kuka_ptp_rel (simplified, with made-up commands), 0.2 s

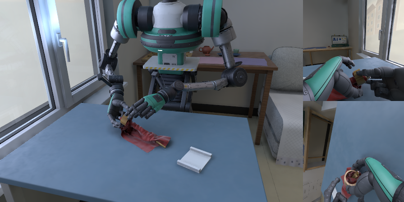R joints -8 35 -23 122 18 -39 140, 447 -90 69, 54 83 -14, 46 -43 -77, 45, tips 15 15 125, 24 75 125, 6 75 126, -10 43 56, -22 42 51. L joints 6 25 -44 114 -21 -26 80, 440 -56 81, 35 -68 -65, -90 -3 -44, 75, tips 15 -2 124, 24 -91 125, 6 -92 125, -10 -40 66, -21 -39 60. Torso joints 263. Base. Camera 1180 264 478, -88 -29 -39, -30 95 -3

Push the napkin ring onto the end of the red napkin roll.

R: PTP_REL {A1 0.09, A2 -0.06, A3 -0.05, A4 -0.07, A5 -0.01, A6 -0.06, A7 -0.02}
R: GRIP(30.4)
L: PTP_REL {A1 -3.66, A2 -4.05, A3 2.92, A4 -2.49, A5 -5.63, A6 6.01, A7 1.60}
L: GRIP(74.7)
